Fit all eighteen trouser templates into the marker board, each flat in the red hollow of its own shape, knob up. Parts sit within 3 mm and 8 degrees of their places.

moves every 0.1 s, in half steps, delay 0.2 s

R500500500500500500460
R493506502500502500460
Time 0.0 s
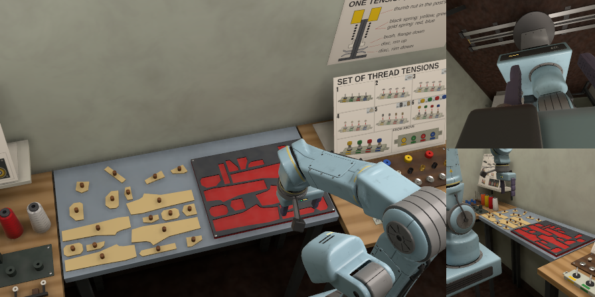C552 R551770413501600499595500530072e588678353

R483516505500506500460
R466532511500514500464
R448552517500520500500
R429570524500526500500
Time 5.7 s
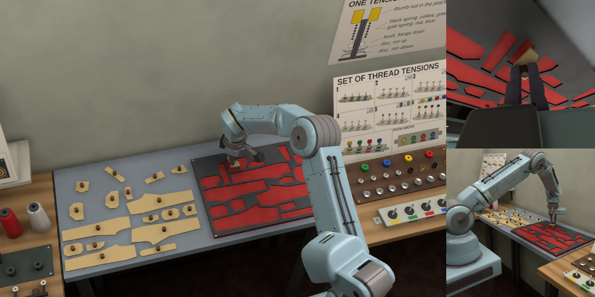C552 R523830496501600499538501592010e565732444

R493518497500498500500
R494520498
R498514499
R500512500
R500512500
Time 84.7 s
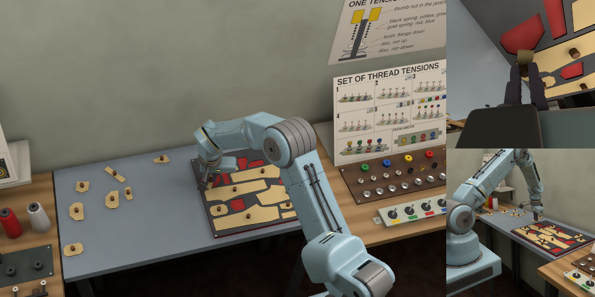C552 R511827480500600500599500485010e551722432

R607508571500580500500
R592512562500570500500
R570514547500554500500
R544512531500534500500
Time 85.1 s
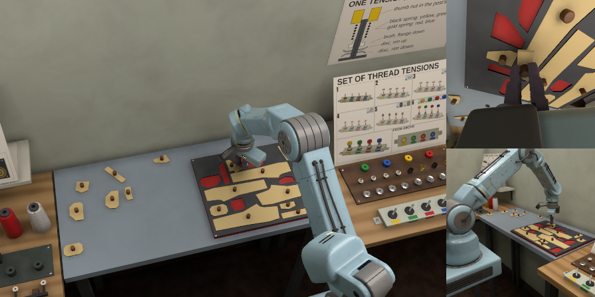C552 R534828496501600500572499430010e558725438

R523508516500516500500
R508504506500506500500
hold
hold
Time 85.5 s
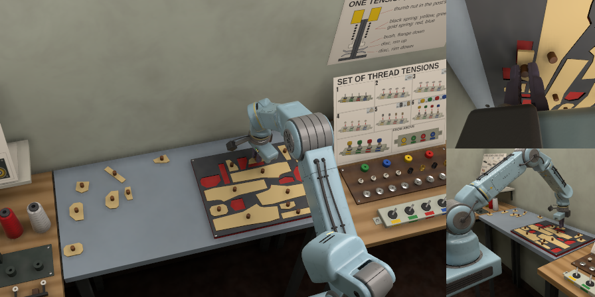C552 R543830501501600499554499416010e560728440

hold
R501510498500500500500
R501518498500502500500
R500520500
R500514500
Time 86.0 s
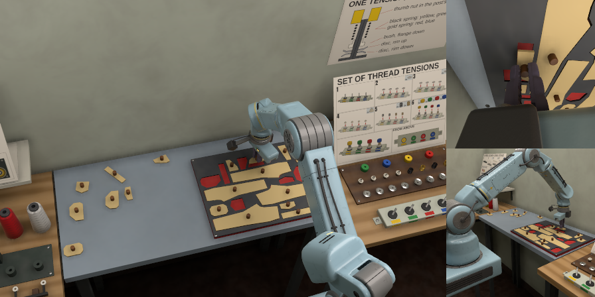C552 R543831501501600499553499416010e560729441

R500512500
R500512500
hold
hold
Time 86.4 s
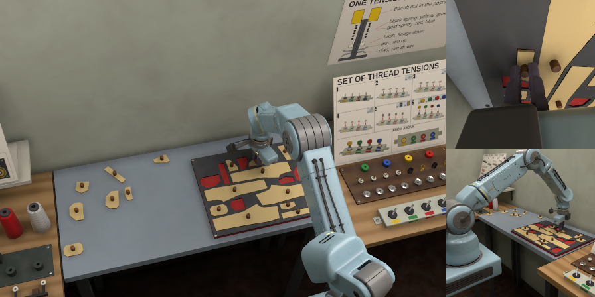C552 R543834501501600499553499415010e560731442

R500502500500500500510
R500502500500500500506
hold
hold
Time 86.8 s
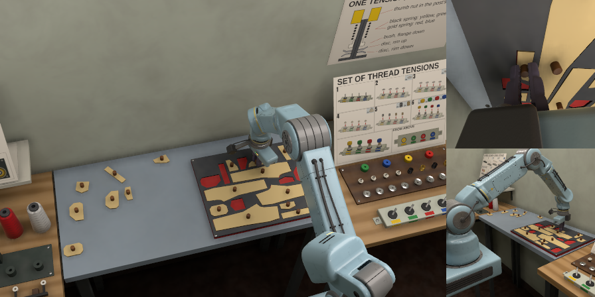C552 R543835501501600499553499415015e560731442

R500496500
R499482502
R497470503
R487472503501494498500
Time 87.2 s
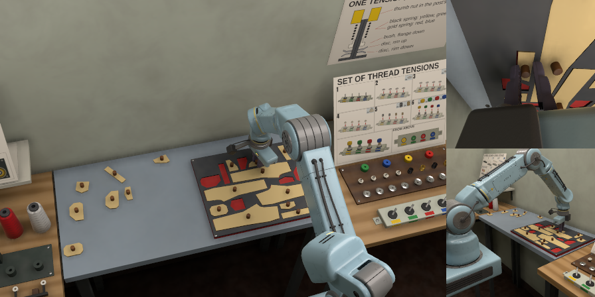C552 R543834501501600499553499415016e560730441

R470484502503486497505
R443490500504472495500
R419492501505460494500
R396496501508450491500
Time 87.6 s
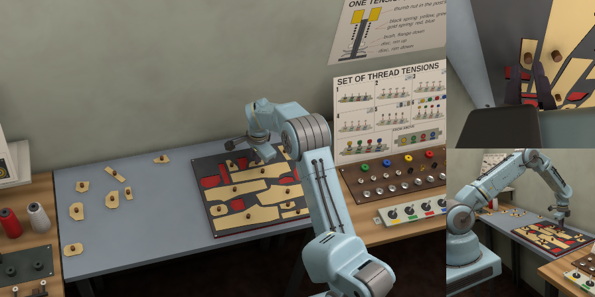C552 R538829502502600501559499419021e556729439

R381500501510444490500
R371500501512438492500
R372500502513438493500
R372500502514440496500
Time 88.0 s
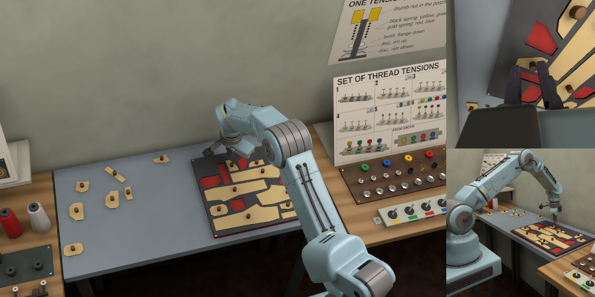C552 R515829502507599509586499448021e542735436

R372500502514440499500
R372502502516438500500
R375506502516440500500
R393510501513450500500
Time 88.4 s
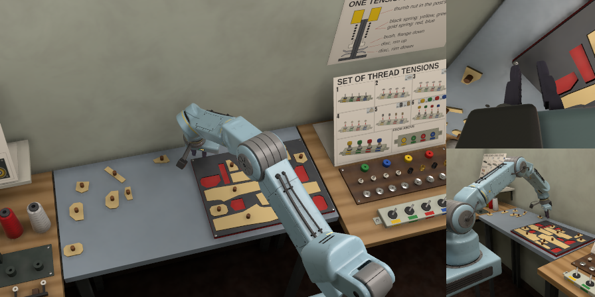C552 R487829502502598521600499492021e530745433

R418512503510462503500
R449510502507476503500
R475508503503488503500
R490504502
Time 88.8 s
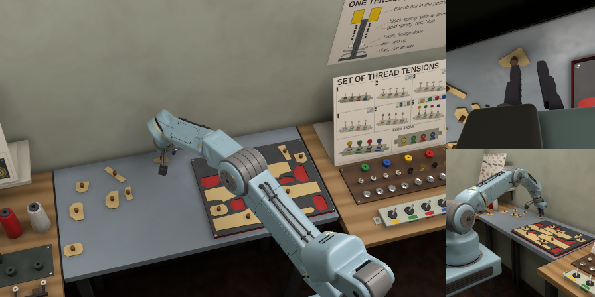C552 R466831502493596528596499527021e523756432

hold
hold
R500508500500500500500
R502518501
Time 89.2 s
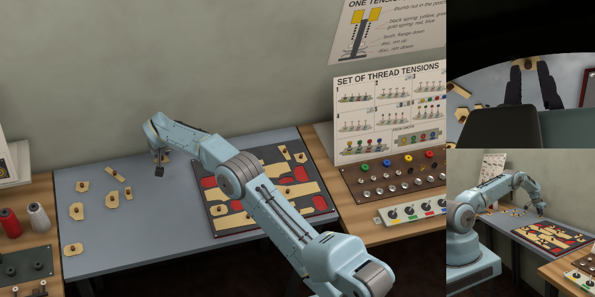C552 R464832503491595529595500530021e522758432

R502522501
R502520501500500500494
R503514500
R504508501
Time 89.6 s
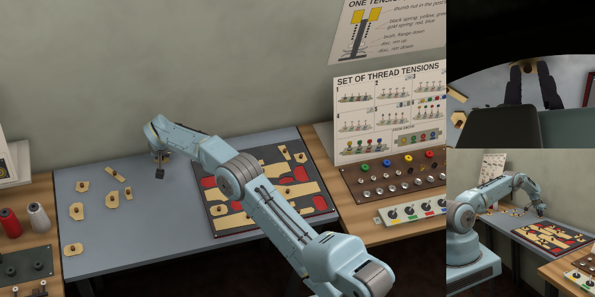C552 R464835503492595529595499530020e522760432

hold
hold
R498500499500500500485
hold
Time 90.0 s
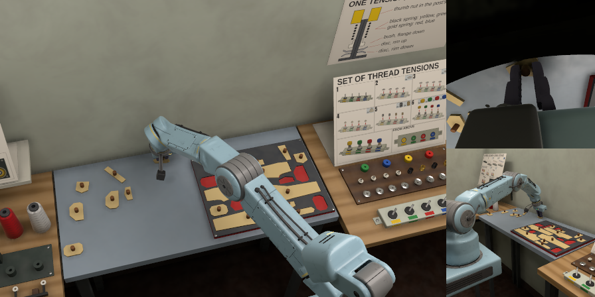C552 R465837503492595529595499530015e522760433

R500500500
hold
hold
hold
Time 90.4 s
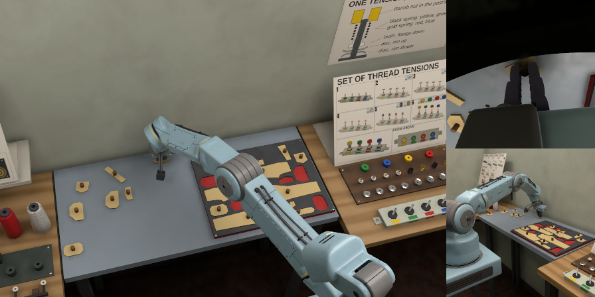C552 R464836503492595529595499530010e522760433

R500480500
R503460500500498500500
R514454499500492500500
R530464498500484500500
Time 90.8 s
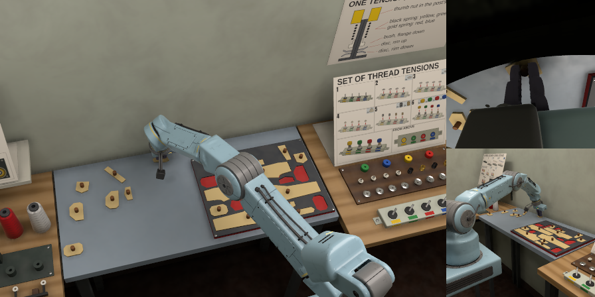C552 R465832503491595529595499531010e523757432

R557474500500470500500e563428518
R583484496500454500500e590424532
R609492496500440500500
R623498492500430500500
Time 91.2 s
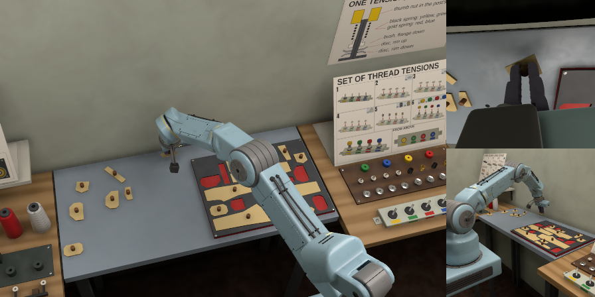C552 R476826503485595526586499551010e535742436

R633500492500426500500
R632500493497428500500
R633504492497428500500
R627508493500430500500
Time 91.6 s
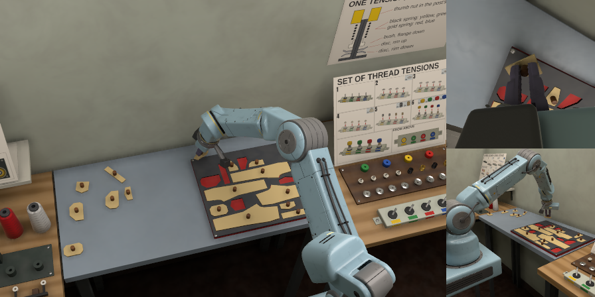C552 R504826501474595515548500588010e566733444

R609514493500440500500
R586516495497454500500
R557514497498470499500
R530510498500484500500
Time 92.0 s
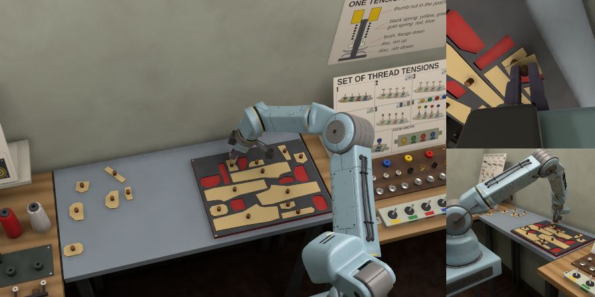C552 R527828499470595501505500600010e590736448

R510506498500494500500
R503502500
hold
hold
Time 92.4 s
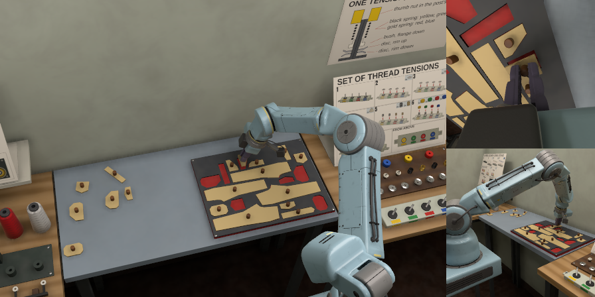C552 R531829499470595499498500600010e594737449

R499508502
R499516502
R500518500
R500514500
R500512500
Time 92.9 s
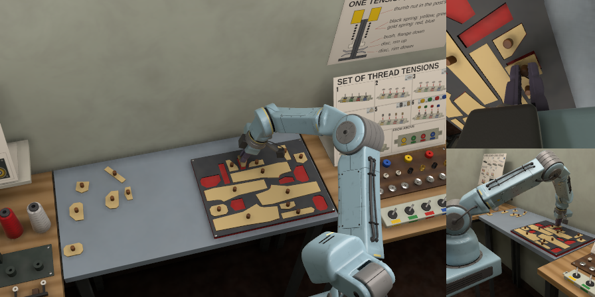C552 R531832499470595499498500600010e593738449

R500512500
hold
R500502500
hold
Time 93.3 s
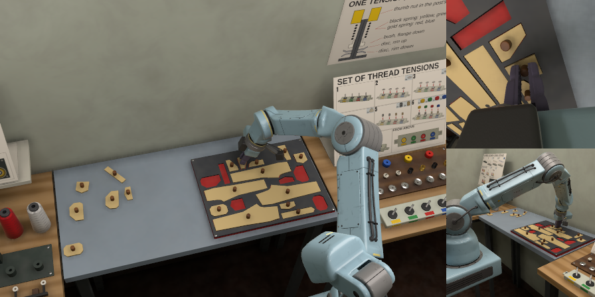C552 R531834499470595499498500600010e593740450

hold
R500500500500500500510
R500500500500500500506
hold
hold
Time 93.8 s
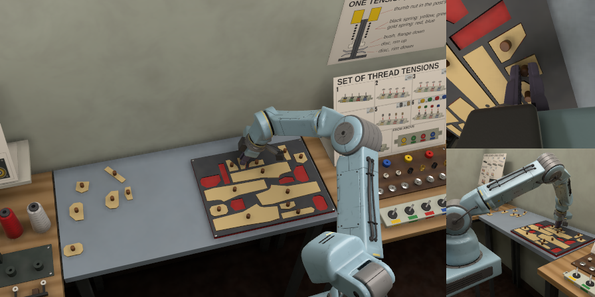C552 R531834499470595499498500600012e593740450

R500498500
R501484498
R498470496
R488474493500502500500
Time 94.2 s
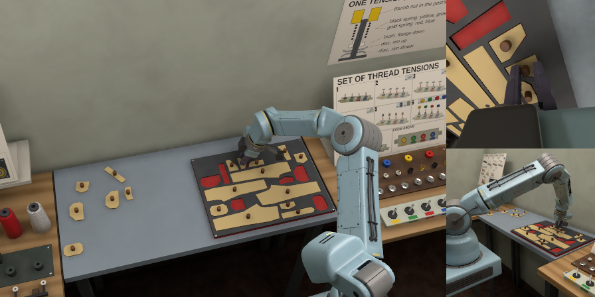C552 R531834499470595499498500600016e593739449

R470486489500506497505
R445492481500514497500e454486496
R419494473499520494500e434484493
R397496465499524494500e405482487
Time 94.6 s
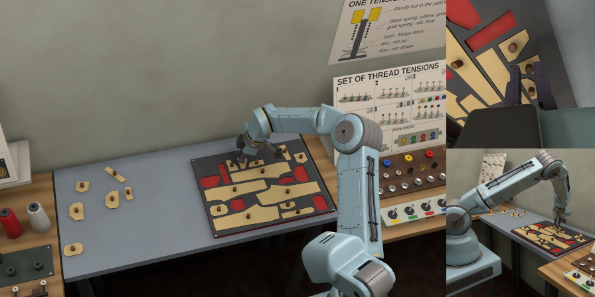C552 R527829497471596500502500600022e588735448

R379498461501528493500e386484479
R376500459499530492500e379492474
R376500459498530493500
R376498459498530493500
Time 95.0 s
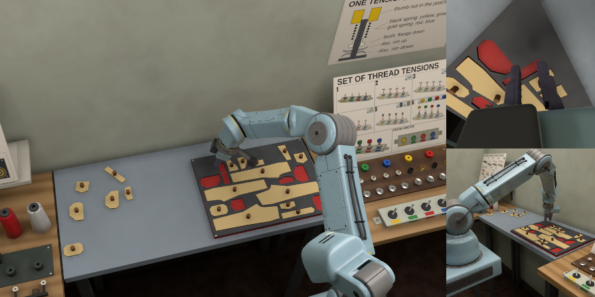C552 R503828489476597505521500598021e565732444

R378500457498530493500
R378500457498530493500
R374500455495530493500
R378504457495528493500
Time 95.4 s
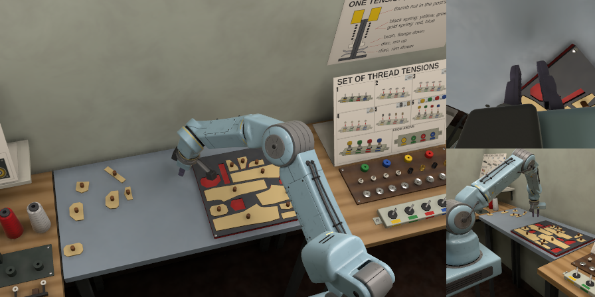C552 R477828480483598508543500590021e540736435

R382508458497528495500
R398512464498524496500
R422512473498518496500
R450512485498512496500
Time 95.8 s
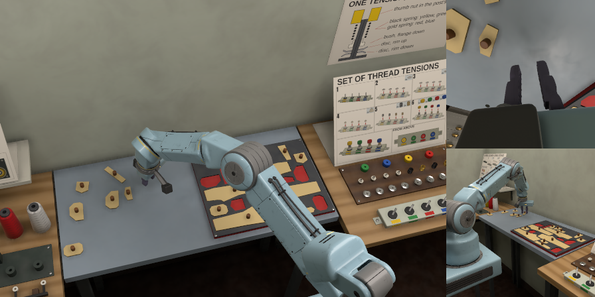C552 R451829471489599508561500579021e518749425

R474510491498506499500
hold
R498502499
hold
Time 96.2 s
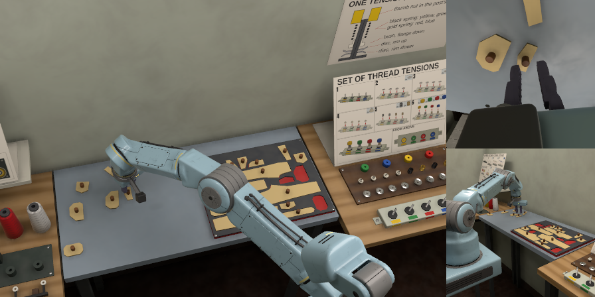C552 R441832467492599508567500574021e512758422

R500500500
R500500500
R500508500
R500518500
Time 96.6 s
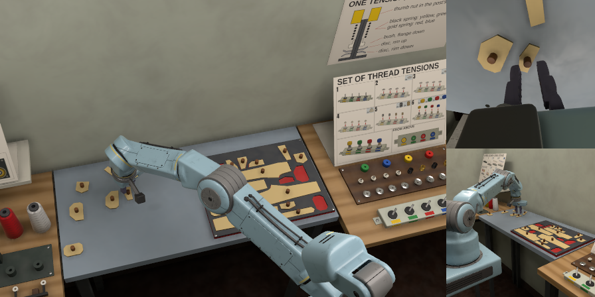C552 R441832467492599508567500574021e512758422

R502522501
R502520501500500500494
R503514503
hold
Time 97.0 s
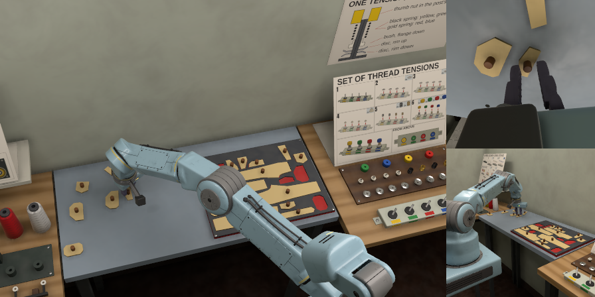C552 R441836467492599508567500574019e511760422

R500502503
R499500502500500500485
hold
hold
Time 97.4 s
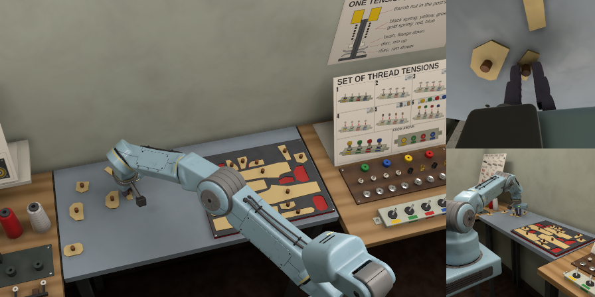C552 R442837468492599508567500574012e511761422

hold
hold
hold
R500480500
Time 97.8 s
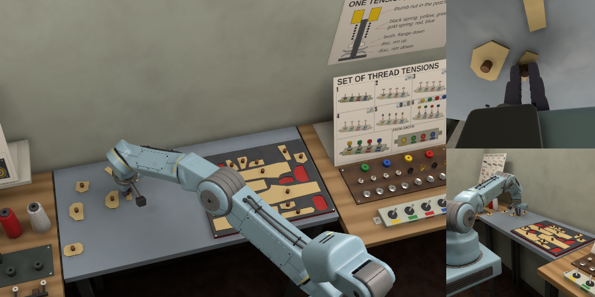C552 R442837468492599508567500574010e511761422

R503462500500502500500
R514454501500506500500
R530464504500510500500
R559472509500520500500
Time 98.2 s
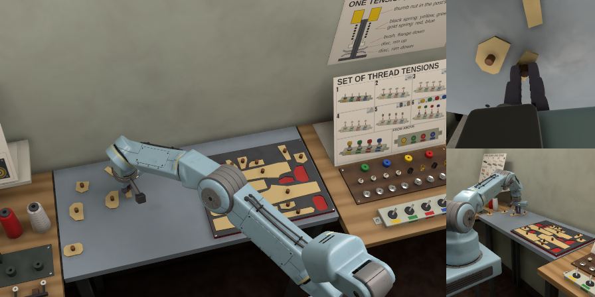C552 R443831468492599508569500573010e513755422

R584484511500530500500e557420518
R608492516500540500500
R623498517500544500500
R631500519498548499500
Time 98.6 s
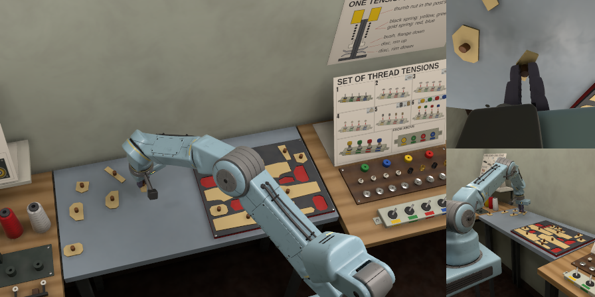C552 R460827471494599510583500556010e524739425

R631500519498548499500
R633500518498548499500
R633500518500548500500
R630500518500546500500
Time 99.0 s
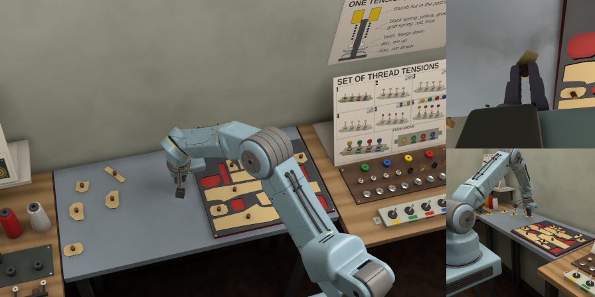C552 R489826475497599511597500523010e538724426

R634500519498548499500
R634500519498548499500
R630502518500546500500
R631500519500548500500
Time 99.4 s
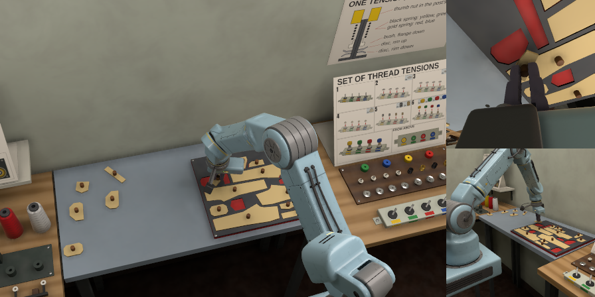C552 R518826479502599511599500487010e549716427

R633500518498548499500e558484511
R633502518498548499500e560490512
R625508517501546498500e554496513
R607510515501538498500e543502514
